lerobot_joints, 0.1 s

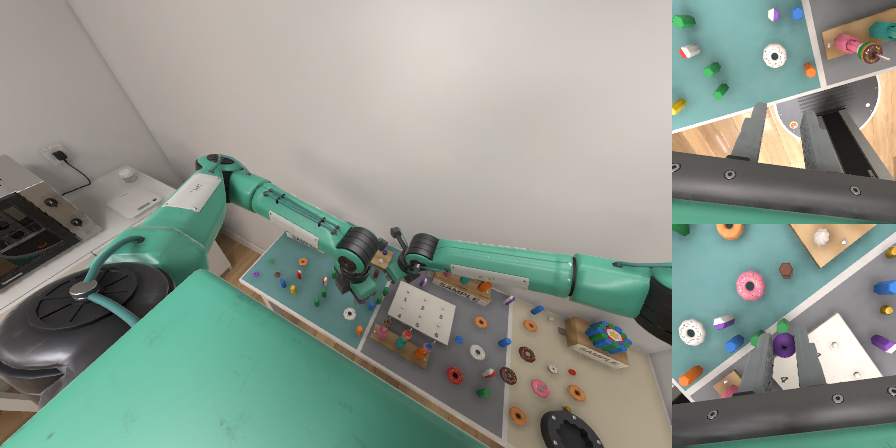R joints 82 13 -114 96 -110 52 29, 529 57 135, 13 23 -96, 89 -46 1, 20. L joints 72 41 -97 132 66 -85 65, 374 129 212, 1 -1 -100, -47 -89 1, 32. Torso joints 801. Base. Camera 125 40 790, 58 33 -75, 49 -87 0
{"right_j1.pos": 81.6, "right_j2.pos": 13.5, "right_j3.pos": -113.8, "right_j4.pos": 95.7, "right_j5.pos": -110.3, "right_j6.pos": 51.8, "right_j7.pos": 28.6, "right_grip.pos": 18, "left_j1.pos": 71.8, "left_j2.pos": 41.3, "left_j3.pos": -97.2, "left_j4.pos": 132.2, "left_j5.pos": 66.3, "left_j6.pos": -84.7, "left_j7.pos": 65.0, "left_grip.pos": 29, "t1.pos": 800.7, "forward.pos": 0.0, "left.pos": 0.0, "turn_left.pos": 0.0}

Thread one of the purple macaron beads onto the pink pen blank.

{"right_j1.pos": 84.4, "right_j2.pos": 16.5, "right_j3.pos": -113.6, "right_j4.pos": 105.7, "right_j5.pos": -112.4, "right_j6.pos": 54.8, "right_j7.pos": 35.1, "right_grip.pos": 13, "left_j1.pos": 71.4, "left_j2.pos": 52.7, "left_j3.pos": -99.4, "left_j4.pos": 134.9, "left_j5.pos": 64.0, "left_j6.pos": -81.4, "left_j7.pos": 57.5, "left_grip.pos": 33, "t1.pos": 801.7, "forward.pos": 0.0, "left.pos": -0.1, "turn_left.pos": 0.0}
